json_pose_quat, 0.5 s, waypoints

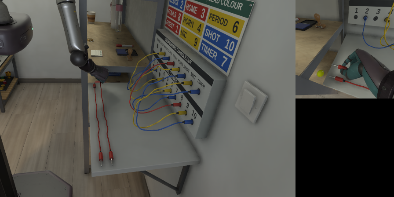R 428 290 63, -3 57 -82, 100 -3 -5, 1, tips 16 35 124, 16 59 126, 6 44 63, -10 42 56, -22 41 51. Base. Camera 350 -807 607, 28 81 -51, 96 -25 13
{"arm": {"position": [0.428, 0.290, 0.063], "rotation": [0.228, -0.689, -0.659, -0.197], "gripper": 0.001, "thumb": [0.016, 0.035, 0.124], "index": [0.016, 0.059, 0.126], "middle": [0.006, 0.044, 0.063], "ring": [-0.010, 0.042, 0.056], "little": [-0.022, 0.041, 0.051]}, "base": [0.000, 0.000, 0.000]}

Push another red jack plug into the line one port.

{"arm": {"position": [0.459, 0.293, 0.137], "rotation": [0.281, -0.784, -0.531, -0.158], "gripper": 0.000, "thumb": [0.018, 0.056, 0.116], "index": [0.020, 0.037, 0.116], "middle": [0.006, 0.045, 0.062], "ring": [-0.010, 0.043, 0.055], "little": [-0.021, 0.041, 0.051]}}
